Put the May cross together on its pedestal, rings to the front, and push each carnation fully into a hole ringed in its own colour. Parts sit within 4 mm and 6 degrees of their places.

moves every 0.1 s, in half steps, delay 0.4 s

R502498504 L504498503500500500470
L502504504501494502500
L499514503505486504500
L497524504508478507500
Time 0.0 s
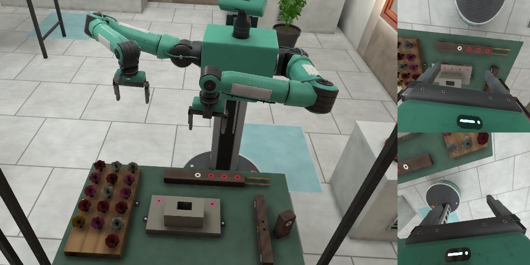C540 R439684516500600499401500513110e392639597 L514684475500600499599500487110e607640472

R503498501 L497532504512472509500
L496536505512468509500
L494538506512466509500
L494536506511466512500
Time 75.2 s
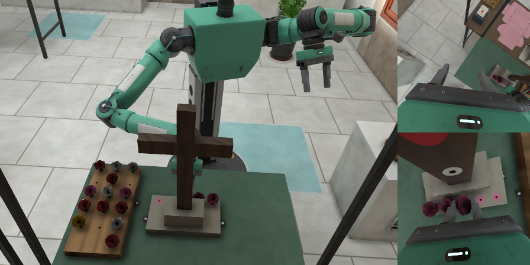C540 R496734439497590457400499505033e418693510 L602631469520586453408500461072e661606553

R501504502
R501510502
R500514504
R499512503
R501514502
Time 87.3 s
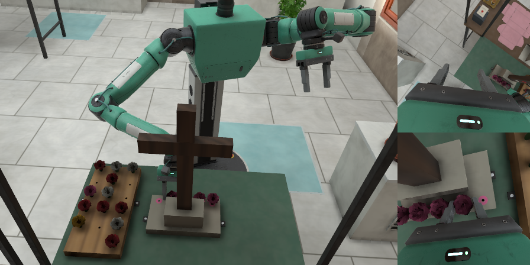C540 R482744439498590457400500505044e409692518 L602631469520586453408500461072e661606552

R393476508
R385492506
R385496506
R386498508
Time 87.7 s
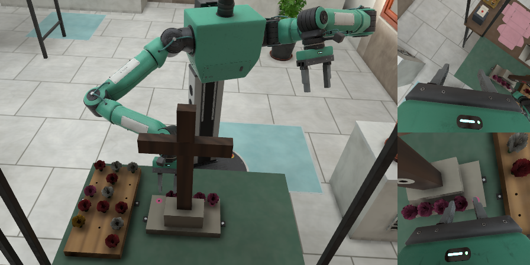C540 R477732440498590457400500505052e403685519 L602631469520586453408500461072e661606553

R387498510499500503500
R387498510
R387500507
R390502508
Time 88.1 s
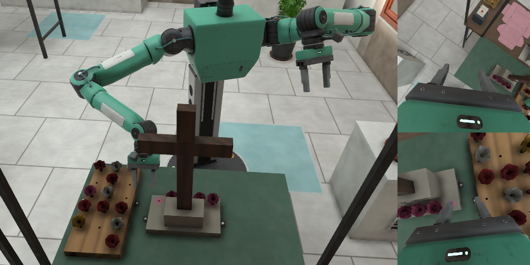C540 R453729441498590457400500505054e390669531 L602631469520586453408500461072e661606553

R395506507
R402512508500500500500
R413520507
R438530507
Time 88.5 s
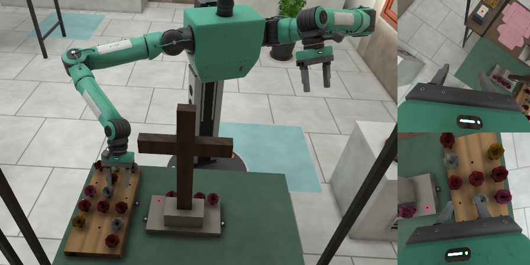C540 R429729442497590457400499504054e382652541 L602631469520586453408500461072e661606553

R462536505
R484526504
hold
hold
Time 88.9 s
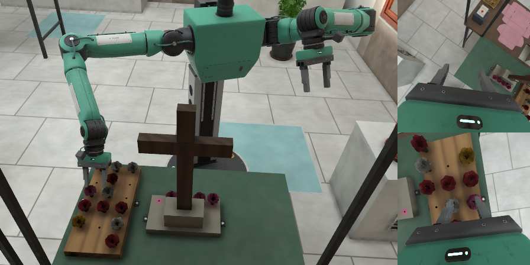C540 R408732443497590457400499504054e380641545 L602631469520586453408500461072e661606553

hold
hold
R501508502
R501520502
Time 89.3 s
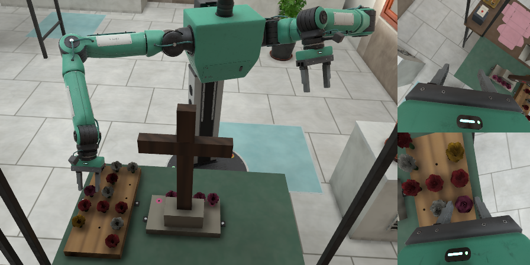C540 R403737443497590457400499504054e381642545 L602631469520586453408500461072e661606553

R502524504
R502520504
R501510502
hold
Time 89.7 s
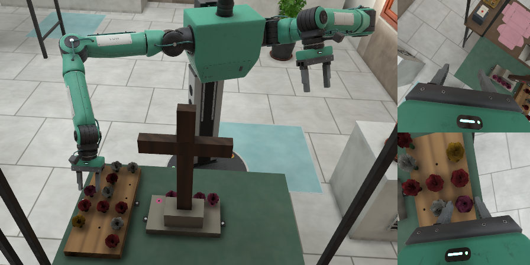C540 R403737443497590457400499504054e381642545 L602631469520586453408500461072e661606553

hold
R502498504500500500472
hold
hold
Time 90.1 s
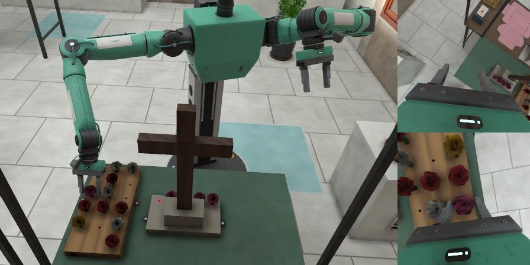C540 R403742443497590457400499504054e381645544 L602631469520586453408500461072e661606553

hold
R499494503
R499474503
R504450503
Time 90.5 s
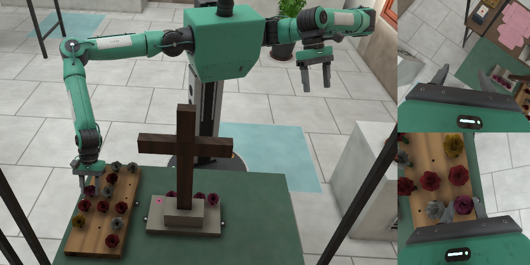C540 R403742443497590457400499504042e381645544 L602631469520586453408500461072e661606553

R513434500
R529432498
R549438494
R569448489
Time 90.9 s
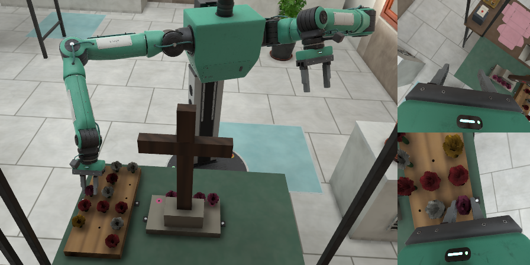C540 R403741443497590457400499504032e381644544 L602631469520586453408500461072e661606553

R587456484
R596460484
R602462483
R604464482
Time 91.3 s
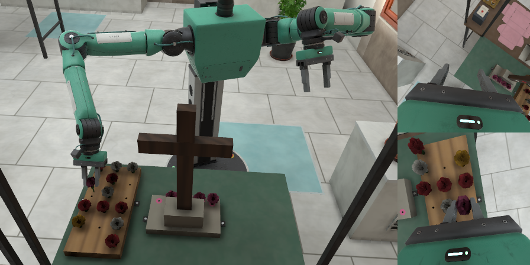C540 R408728442497590457400499504032e380640546 L602631469520586453408500461072e661606553

R607468483
R605468484
R607470487
R609474491
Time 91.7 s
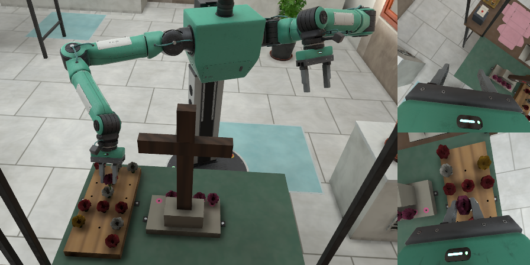C540 R427720439497590457400499504032e382651541 L602631469520586453408500461072e661606552

R606488501
R596506513
R562540525
R529568532
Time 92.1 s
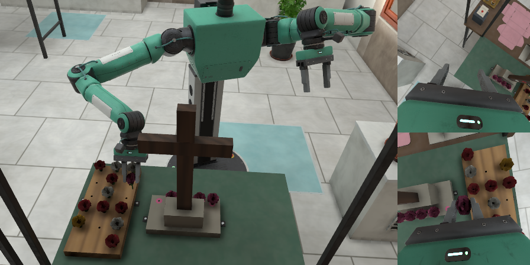C540 R449714435497590457400499505032e390668529 L602631469520586453408500461072e661606552

R507578526
R501570515
R502560508
R502546504
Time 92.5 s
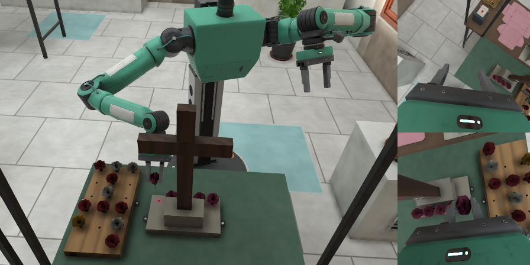C540 R468716436497590457400499505032e400679520 L602631469520586453408500461072e661606552

R501526502
hold
R500498504
hold
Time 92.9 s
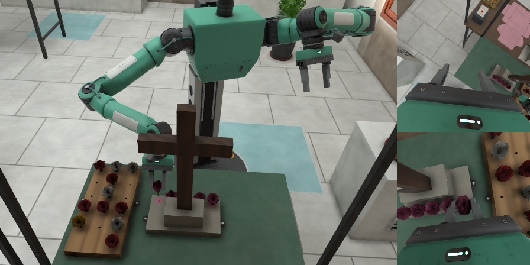C540 R469731440498590457400499504032e399683523 L602631469520586453408500461072e661606552

hold
hold
R501502502
R503508501
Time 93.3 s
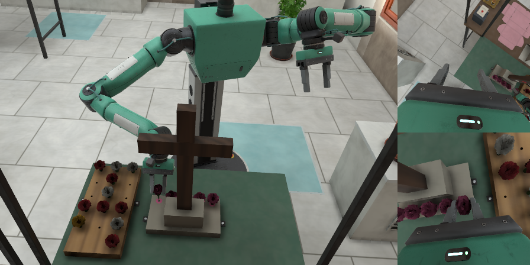C540 R469735440498590457400499504032e400684524 L602631469520586453408500461072e661606552

R503514501
R501514502
R499516503
R502516504
R502520504
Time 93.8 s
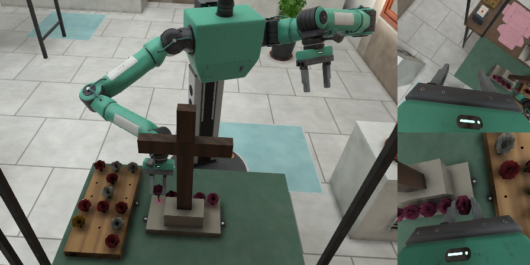C540 R469736440498590457400499504032e400684524 L602631469520586453408500461072e661606552

R501522502
R499518503
hold
hold
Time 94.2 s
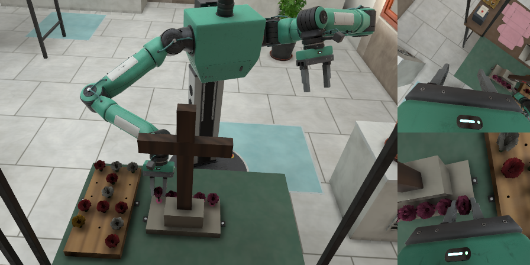C540 R469739440498590457400499504032e400685524 L602631469520586453408500461072e661606552

hold
R501514502
R501522502
R501526502
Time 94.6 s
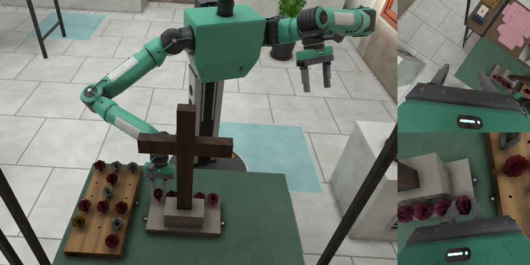C540 R469741440498590457400499504032e400686524 L602631469520586453408500461072e661606552

R499526503
hold
hold
R499512503
R499506503
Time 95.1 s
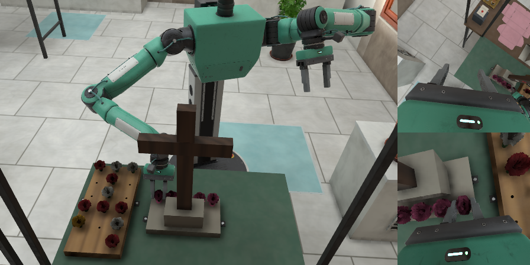C540 R470743440497590457400499504032e401687524 L602631469520586453408500461072e661606552

R499504503
hold
hold
R500504504500500500511
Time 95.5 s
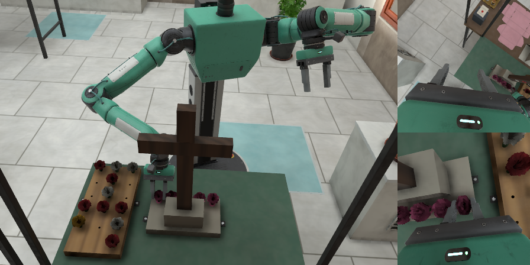C540 R470743440497590456400499504032e401687524 L602631469520586453408500461072e661606552

hold
hold
hold
R503484501
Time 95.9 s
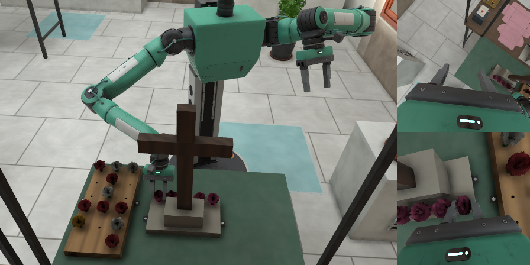C540 R470743440498590457400499504032e401687524 L602631469520586453408500461072e661606552

R501460502
R494438510500502500500
R482428526500504500500
R461438546500510500510
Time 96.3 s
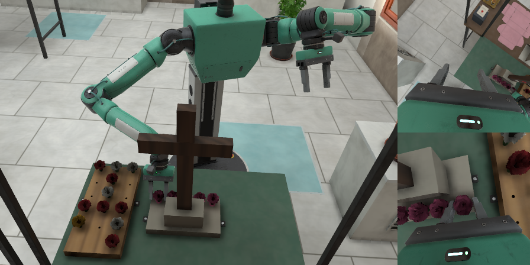C540 R469744440498590457400499504043e401687525 L602631469520586453408500461072e661606552

R445460566500514500500
R436482578501516502500
R433494582500516500500
R434500579500516500500
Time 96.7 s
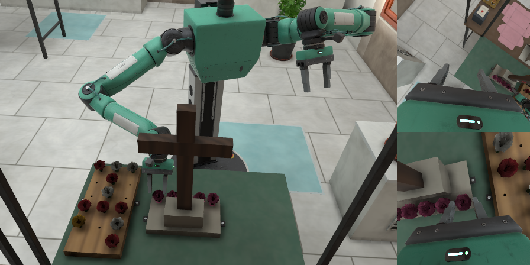C540 R468734442497590457400499506043e398682525 L602631469520586453408500461072e661606552

R436504578500516500500
R442510573500516500500
R445518566500514500500
R456528554500510500500
